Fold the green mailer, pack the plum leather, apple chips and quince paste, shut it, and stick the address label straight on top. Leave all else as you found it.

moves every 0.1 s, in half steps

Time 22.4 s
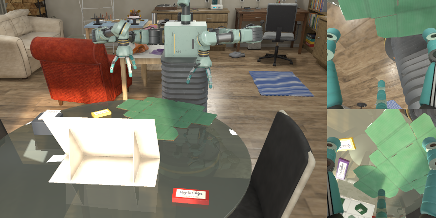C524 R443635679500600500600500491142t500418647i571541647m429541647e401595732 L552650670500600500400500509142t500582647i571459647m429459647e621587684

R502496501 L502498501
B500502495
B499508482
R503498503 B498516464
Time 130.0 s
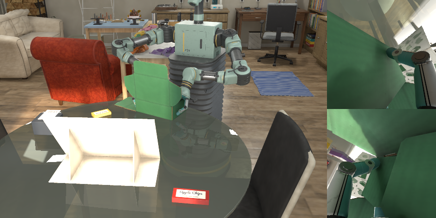C524 R460685667475571434593498463000t500489645i504503645m494501646e426618747 L512684642460574446579498439008t500518645i513493642m499497641e604638662

L503544500490504512500t500502500i501500500m498499500
L503546500489506514500i500501500
L504548501489506514500i498502500
L506552502489506514500i497502500
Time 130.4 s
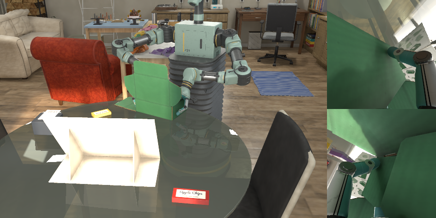C524 R460685667475571434593498463000t500489645i504503645m494501646e426618747 L511683642458572445578498438011t500521645i513493642m498496641e605639662

hold
Lt500499499
hold
Lt500498499i499500499
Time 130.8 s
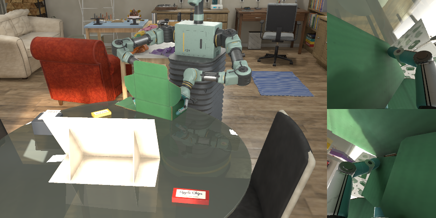C524 R460685667475571434593498463000t500489645i504503645m494501646e426618747 L511683641456569443577496437010t500521645i512494642m497496642e606639662

hold
hold
Lt500504502i504497505m495500505
hold
Lm497500504
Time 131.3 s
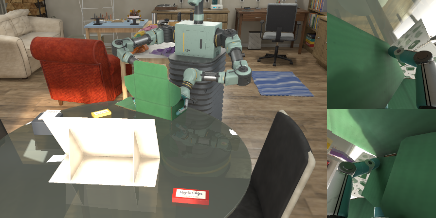C524 R460685667475571434593498463000t500489645i504503645m494501646e426618747 L511683641456569443577496437016t500523646i514492645m493495645e606639662

Li499501501m502502501
L510558510i497502500m504502500
Li496502500m504502500
Li496502500
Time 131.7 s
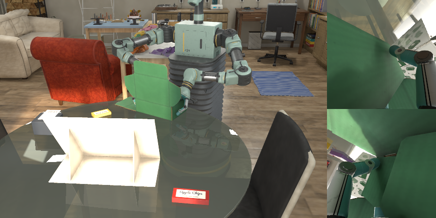C524 R461685667475571434593498463000t500489645i504503645m494501646e426618747 L511683641456570443577497436014t500524647i513493646m495497647e606639662

Li496502500m500501500
Li496502500
Li496502500
Li496502500
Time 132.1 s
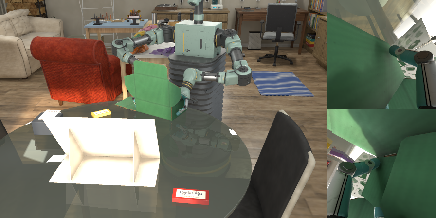C524 R461685667475571434593498463000t500489645i504503645m494501646e426618747 L511683641456570443577497436012t500524647i509495647m495497647e606639662

Li496503500
Li495503500m500500499
Lt500497499i496502497m505503497
Lt500491497i490506493m512506493
Lt500495500i496502499m503501500
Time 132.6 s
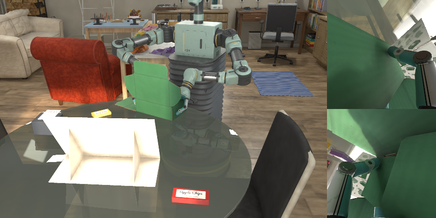C524 R461685667475571434593498463000t500489645i504503645m494501646e426618747 L511683641456570443577497436006t500520645i507497646m495498646e606639662

Lt500497501m501499500
Lt500498499i494503496m507503496
Lt500493496i487507491m514507491
Lt500488493i482510486m519510486
hold
Lt500488495m519509487
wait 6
L508546509500498510500
L505532507501494508500
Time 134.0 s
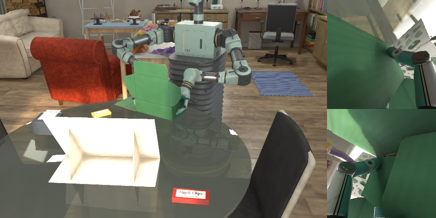C524 R461685667475571434593498463000t500489645i504503645m494501646e426618747 L511683641456570443577496436004t500519646i506497646m495499646e606639662

L502520504504490508500i482510488
L500506503499490507500
L500502500495492506500
L499504502
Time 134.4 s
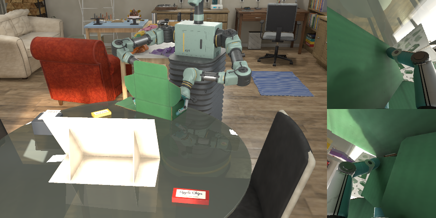C524 R461685667475571434593498462000t500489645i504503645m494501646e425618748 L511683641458572444580500439004t500518645i505497646m494498647e605639662

L499512502m520511487
L500522503493494505500t500489495
L499530504
L501540506m520511486
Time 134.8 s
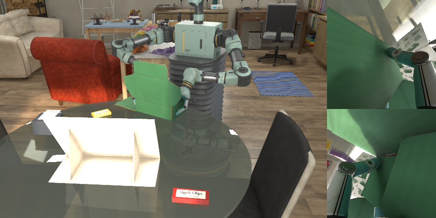C524 R461685667475571434593498462000t500489645i504503645m494501646e425618748 L511683641457571444580500440004t500518645i505497646m495498647e605640662

L502548507493494502500
L502556507492492504500
L502556507
hold
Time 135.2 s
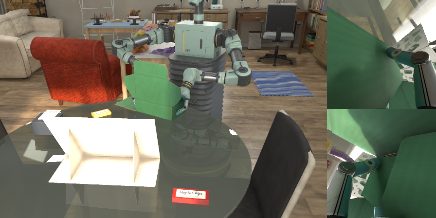C524 R461685667475571434593498463000t500489645i504503645m494501646e426618747 L511683641458572445580501440004t500518645i505497646m494498647e605640662

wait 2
Lt500494498i491506495m511506494
Lt500501500i499500500m501500500
Lt500502500i501499500m499499500
Lt500503500i502499500m498499500
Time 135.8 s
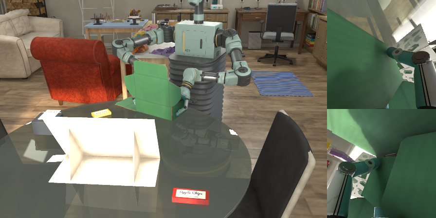C524 R461685667475571434593498463000t500489645i504503645m494501646e426618747 L512683641458572444580500440008t500519645i507495648m493496648e605640662

Lt500504500i503499499m497499499
Lt500508500i510496499m489495499
Lt500511501i517492499m480490498
Lt500507501i518491499m481490498
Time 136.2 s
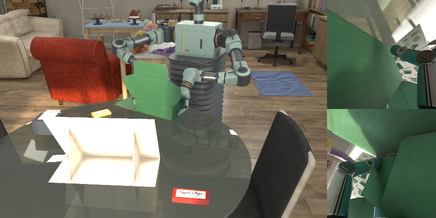C524 R461685667475571434593498463000t500489645i504503645m494501646e426618747 L512683641459572443580499441024t500526646i514491646m485492647e605640662

Lt500502501i510495500m490494500
Lt500497500i503498500m498499500
Li500500501m502501501
L500556510
Lt500499500
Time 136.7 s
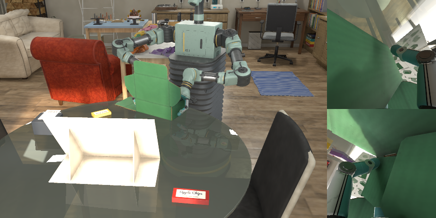C524 R461685667475571434593498462000t500489645i504503645m494501646e426618747 L512683641459571443581499441037t500527646i522487646m476487647e604640662

L500558510491496508500i501500501m501500500
L501558508491498508500
L501560508
L502562510494498508500
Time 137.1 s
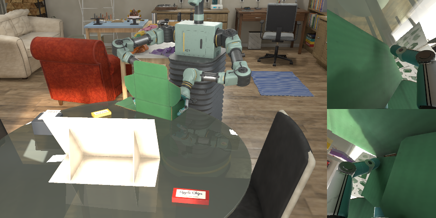C524 R461685667475571434593498462000t500489645i504503645m494501646e426618747 L511683640458570442580498440037t500526646i523487647m477487647e605640662

L502564510494498508500
hold
hold
hold
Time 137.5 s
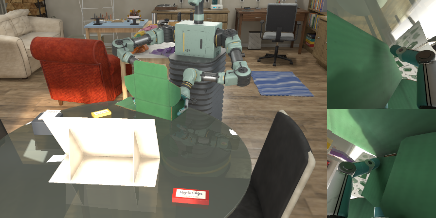C524 R461685667475571434593498462000t500489645i504503645m494501646e426618747 L511683640458569442580497440037t500526646i523487647m477487647e605640662

R502510501t500509496i488492492m515493491 L502552507498498509500t500497500i495503499m504502500e510532516
R500504503t500503499i496497498m505498498 L502540504t500496500e511524512
R500502503t500499500i501500500m499500500 L500538503t500496500i495503500m504503500
R500496503t500498500i502501500m498501500 L502536501t500496500i496502500m505503500
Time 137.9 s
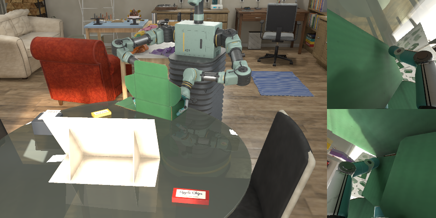C524 R461685667475571434593498463003t500487645i506504646m493502647e425618748 L511683641458571444580499440028t500522646i518489647m481489647e605639662

R505470507t500497499i503501499m497501499 Lt500496500i496502500
R508440512t500496499i503502499m497502499 Lt500496500i495503500m505502500
R511412515t500486500i514507500m487509500 Lt500496500m505503500
R513400516t500486502i515508501m486510501 Lt500496500i496502500m505503500
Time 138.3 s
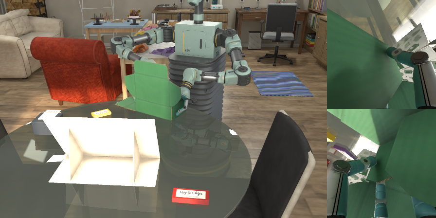C524 R462676669475571434593498463019t500478645i513508645m486507646e424614749 L511683641458571444580499440018t500518647i514492647m486492647e605639662

R513398516t500491502 Lt500501500i495503500m505503500
R512404517501500498500t500499501 Lt500501500m505503500
R500428526507502488500t500493500i510506500m491506500 Li495503500m505503500
R489456535516506474500t500484500i516509500m485509500 Li495503500m505503500
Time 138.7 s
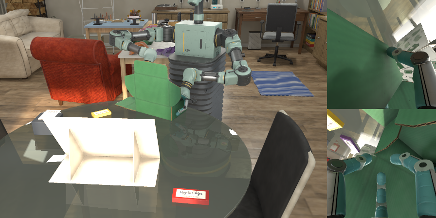C524 R463661673477572435593495463043t500470646i525515646m475514647e423603751 L511683641458571444580500440012t500519647i510494647m491495647e605639662

R478484542522508464500t500478500i521512500m480512500 Li494504499m501501499
R475502546526508459500 Li494504499
R472510547524508458500 Lt500496498i494504496m506504496
R470512545524508458500i504502500 Lt500491497i490506493m511507494
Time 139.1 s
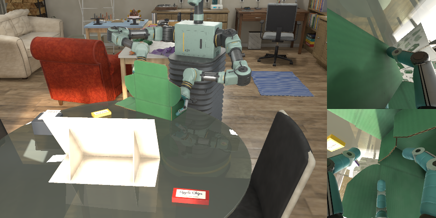C524 R459662681492584446588480457083t500451646i543525646m457524647e418599762 L511683641458571444580500439007t500518646i506495647m492496646e605639662

R470512545524510458500 Lt500489495i487509490m515509491
R473516542526508459500
R482540534521508465500e488514539 Lt500490495
R493566521516504474500e493528518
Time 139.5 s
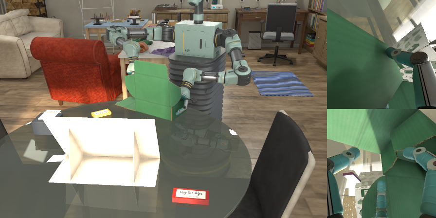C524 R455666688509590458580468449084t500450646i543525646m457525647e415600772 L511683641458572444580500439005t500517646i506496646m494496646e605639662

R510580503
R524572486
R541546472
R551522467
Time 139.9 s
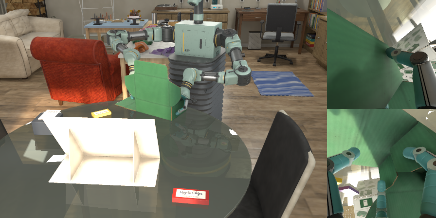C524 R459677686513591460578466448084t500450646i543525646m457525647e416606768 L511683641458572444580500440005t500517646i506496646m494496646e605639662

R540506473
R519500487
R480496515
R445494538i500502500
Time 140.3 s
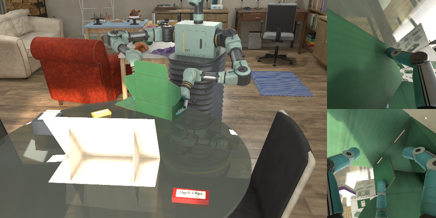C524 R461677685513591460579466448084t500450646i543524646m457525647e417606764 L511683641458571444580500439005t500517646i506496646m494496646e605639662

R416492555497500503500
R404490560495496509500
R406492557491492521500
R411494551486488530500
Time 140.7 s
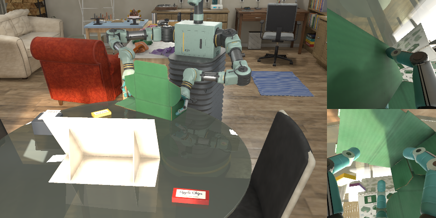C524 R446676695508590457582469451084t500450646i543525646m457525647e413606780 L511683641458572444580500439005t500517646i506496646m494496646e605639662

R419498545482484537500
R423498540481484539500
R426498540481484542500
R427500538483484540500
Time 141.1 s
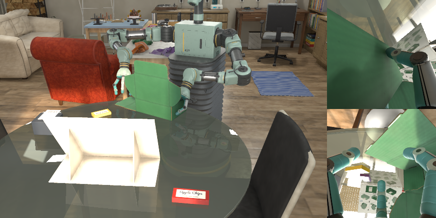C524 R432675701493585448591484462084t500450646i543525646m457525647e412608793 L511683641458572444580500439005t500517646i506496646m494496646e605639662

R432510535482484537500
R442520530485486531500
R463520519
R482512509495496512500
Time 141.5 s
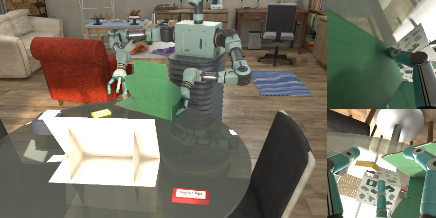C524 R423678706484579440595496470084t500450646i543525646m457525647e413610804 L511683641458572444580500439005t500517646i506496646m494496646e605639662

hold
hold
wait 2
R503498500
R503506500
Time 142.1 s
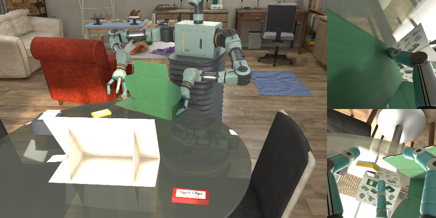C524 R423678706483578440595497470084t500450646i543525646m457525647e413611804 L511683641458572444580500439005t500517646i506496646m494496646e605639662

R504520498
R504536495
R504546495
R508540494500498497500
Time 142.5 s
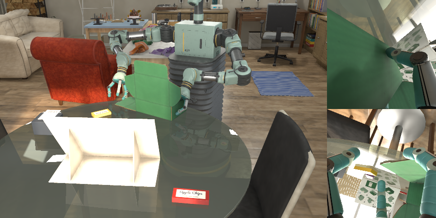C524 R423683705483578440595497470084t500450646i543525646m457525647e413613803 L511683641458572444580500439005t500517646i506496646m494496646e605639662

R515526489e498508483
R519508487498498493500e498496483
R515492489496500492500e499492492
R508484491499500486500e499488502
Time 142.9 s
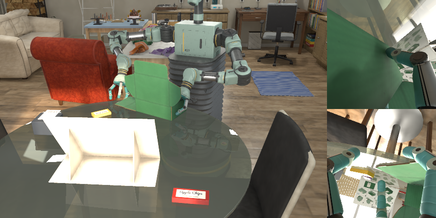C524 R425686704486578439595494471084t500450646i544523646m457525647e412613801 L511683641458572444580500439005t500517646i506496646m494496646e605638662

R506476489501498483500
R506474484503496477500
R507468479506494474500
R509464474506492471500i498505500
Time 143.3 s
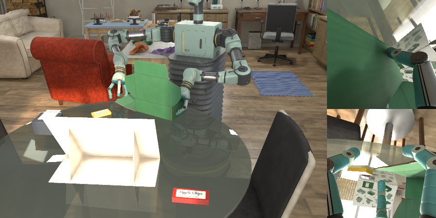C524 R426682703498581441595483473084t500450646i545521646m457525647e412611801 L511683641458572444580500439005t500517646i506496646m494497646e605639662

R514460467506492471500
R516454464503494474500i498506500
R522448461502496476500i498506500
R523446462501496480500
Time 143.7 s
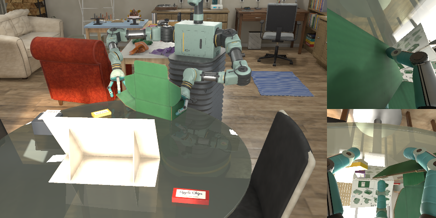C524 R428675697512581443592470477085t500450646i543527646m457525647e412607797 L511683641458572444580500440005t500517646i506496646m494497646e605639662

R522450467500496484500
R524456471499498489500
R526456475i499500500
R524462481498500496500
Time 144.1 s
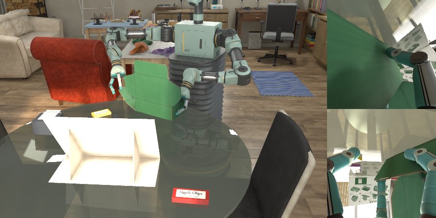C524 R432669693518580442591464478085t500450646i543528646m457525647e412605794 L511683641458572444580500440005t500517646i506496646m494497646e605639662

R517474488500500497500i500499500
Ri500499501
Ri500498501
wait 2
Ri499499500
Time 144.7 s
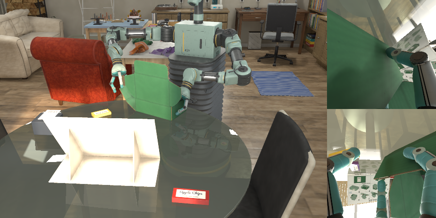C524 R434666692519579442590463479084t500450646i544525647m457525647e412604793 L511683641458572444580500440005t500517646i506496646m494497646e605639662

hold
R504500495i499500499
hold
hold
R503498497
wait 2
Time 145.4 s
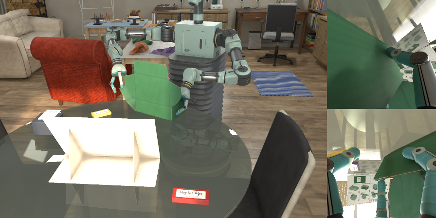C524 R434666691519579442590463479084t500450646i543524646m457525647e412604793 L511683641458572444580500440005t500517646i506496646m494497646e605639662

R506486499494508511500
R513470500488514518500i500501500
R526452493483518520500
R541444482484518513500
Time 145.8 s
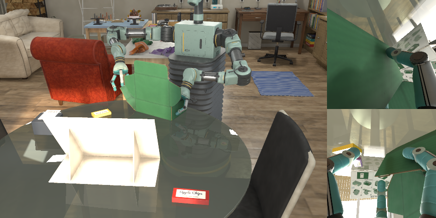C524 R435662691510577437592468475084t500450646i543524646m457525647e412603794 L511683641458572444580500440005t500517646i506496646m494497646e605639662

R555444471489516504500i500502500
R566448461490514497500e504480449
R572458456490512490500
R574470455490512487500
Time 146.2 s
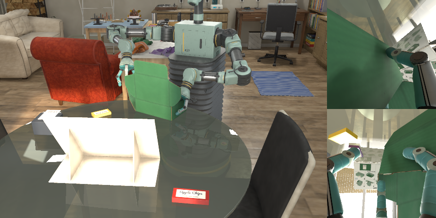C524 R444654686504573432590467470084t500450646i543525646m457525647e412601788 L511683641458572444580500440005t500517646i506496646m494497646e605638662

R574482455493512484500
R570492456496510486500
R550496468498506490500
hold
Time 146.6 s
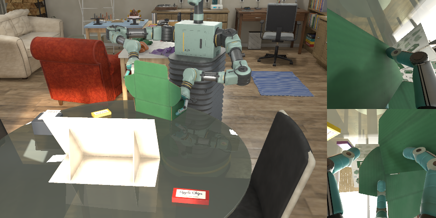C524 R456652679506570429585459466084t500450646i543525646m457525647e413601778 L511683641458571444580500440005t500517646i506496646m494497646e605638662

R509498495
Ri500501501
hold
hold
R515498491498506496500i501501500
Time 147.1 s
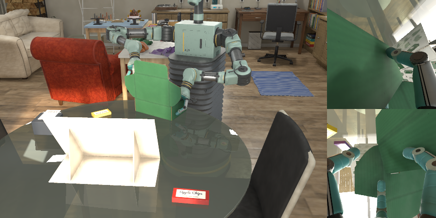C524 R457651679506570429584458466084t500450646i543525647m457525647e414601777 L511683641458571444580500440005t500517646i506496646m494497646e605638662

R527496486498510493500
R530498486498514490500
R525502489498516490500
R520512491499514492500i501503500
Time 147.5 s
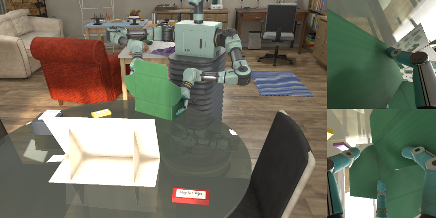C524 R460651677505569428580454461083t500450646i543523647m457525647e414602773 L511683641458572444580500440005t500517646i506496646m494497646e605638662

R526518488498510493500i501504500
R530522483499508494500
R530526483500508497500i502505500
R527530483501508498500i503505500
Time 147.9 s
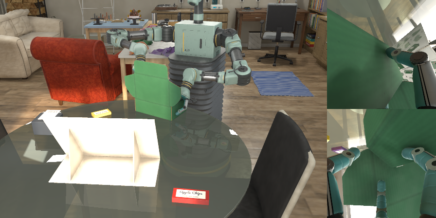C524 R464654675503569427576451457083t500450646i542524646m457525647e415604769 L511683641458571444580500440005t500517646i506496646m494497646e605638662

R524534486501508498500
R520538488501508496500i504505500
R516540490i505504500e509524476
R516542490503504500500
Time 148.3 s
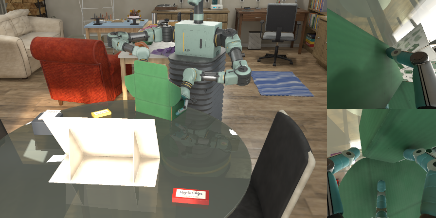C524 R467661673501569427573450454084t500450646i542527646m457525647e417608764 L511683641458571444580499440005t500517646i506496646m494497646e605638662

R520540488505502507500i502499500
R517532488508502512500t500505500i495494500m506497500
R512522492509502518500t500511499i487489499m513492498
R505516494512502523500t500520497i476484495m524486494
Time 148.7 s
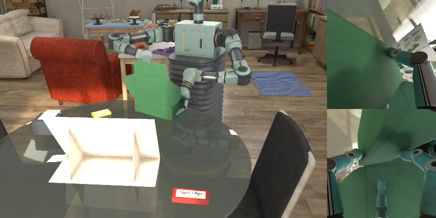C524 R470666672496572430576457451068t500457646i535523646m464521646e420610758 L511683641458571444580500440005t500517646i506496646m494497646e605638662

R502514494514502527500t500522495i474483492m527485492
R505516494516502528500t500511498i489491497m511494497
R506516492514500530500t500512498i496495500m505497500
R508516494513500529500t500507499i505500503m496502503
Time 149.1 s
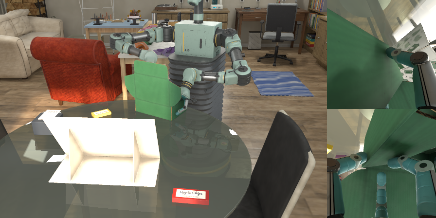C524 R469668672485575436580471448035t500465645i516512641m482511641e423608750 L511683641458572444580500440005t500517646i506496646m494497646e605638662

R505518494514500527500t500503501i510504505m492505504
R504520495512500523500t500499501i515506505m488507504
R501522498509498520500t500498501i508502505m496502503
R497522500506496518500t500502501i513503505m496502502
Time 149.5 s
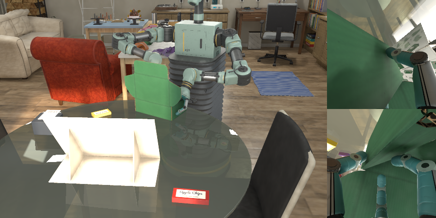C524 R469671671474576440583486447048t500464646i521516644m472516646e428606742 L511683641458571444580500440005t500517646i506496646m494497646e605638662

R496522502506496518500t500504499i501497501m504497499
R495520503506496515500t500512497i490491496m514492495
R495518503504496514500t500519493i479484489m524486488
R495516503502496510500t500525490i472480482m529483483
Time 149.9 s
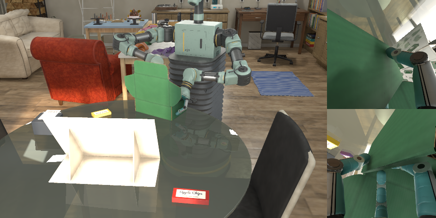C524 R467674672468575442586496448022t500472644i510511641m489506640e430607740 L511683641458571444580499440005t500517646i506496646m494497646e605638662

R495514503501494508500i479484486m520488487
R497514503501494506500t500523491i486487491m513493493
R500516503499494504500
R499518502499496504500i487490492m513493493
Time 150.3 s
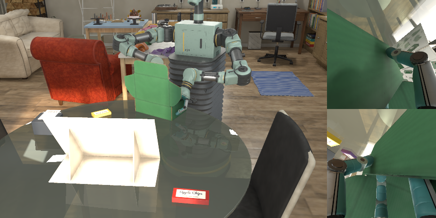C524 R466675672467573440587500451009t500477644i504505638m493503638e429608740 L511683641458571444580499440005t500517646i506496646m494497646e605638662

R497520503t500521490i486489489m515492491
R495522503499498502500t500521490i486489490
R493522505
R492524504498498499500i486487488
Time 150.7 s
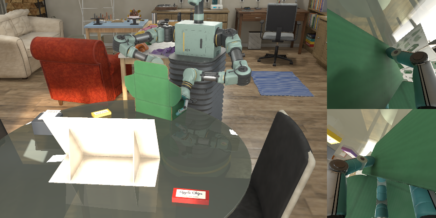C524 R466675672466571438588501452009t500479644i503507639m493505639e429609741 L511683640458571444580500440005t500517646i506496646m494497646e605638662

R491526505498498499500m517490489
Ri486486487m517489488
R490526502t500519490
hold
